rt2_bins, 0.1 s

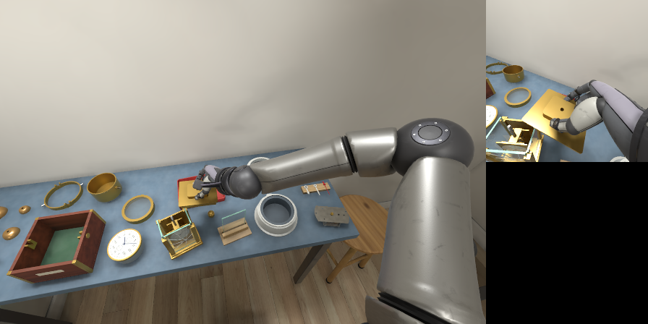R 489 47 207, 1 62 -79, 100 -2 0, 25, tips 13 13 104, 13 64 105, 5 38 53, -8 36 47. Base. Camera 130 -15 691, 66 -12 -74, -18 -98 0

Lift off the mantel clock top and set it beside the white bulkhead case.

0 136 116 123 127 127 114 223 128 128 128 128 128 128 128 128 128 128 128 128 128 128 128
